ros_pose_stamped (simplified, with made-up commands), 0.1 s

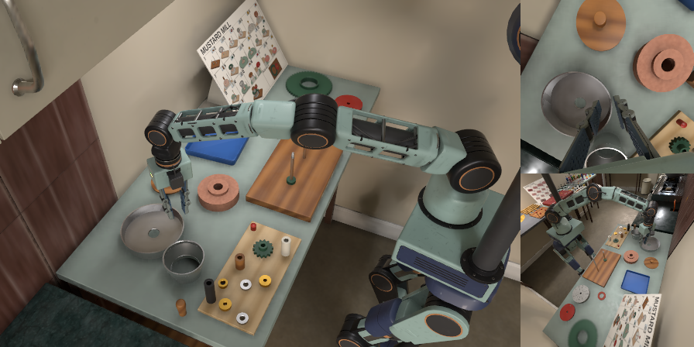R 649 290 68, 0 0 -100, -50 -87 -1, 30. Base. Camera 12 888 1070, 37 -59 -72, -85 -53 0
pose: {position: {x: 0.6494, y: 0.2897, z: 0.0684}, orientation: {x: -0.966, y: 0.258, z: -0.002, w: 0.003}}
gripper: {position: 0.0300}
base: {forward: 0.0000, left: 0.0000, turn_left: 0.000}

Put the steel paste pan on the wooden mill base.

pose: {position: {x: 0.6478, y: 0.2839, z: 0.0609}, orientation: {x: -0.966, y: 0.258, z: -0.002, w: 0.003}}
base: {forward: 0.0000, left: 0.0001, turn_left: 0.000}
